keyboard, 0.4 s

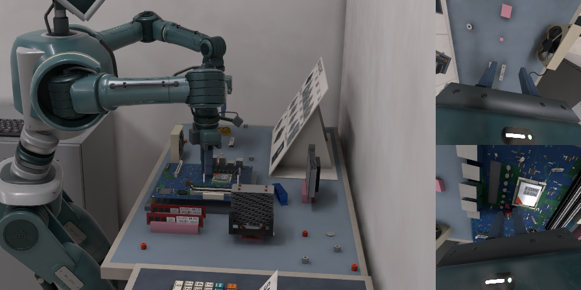R -28 657 1683, 0 100 0, 32 0 -95, 19. L -12 584 1942, 0 100 1, -100 0 10, 48. Base. Camera 708, 0 33 94, 100 0 0

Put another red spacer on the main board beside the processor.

R> a14 r31 s37 e3 j2
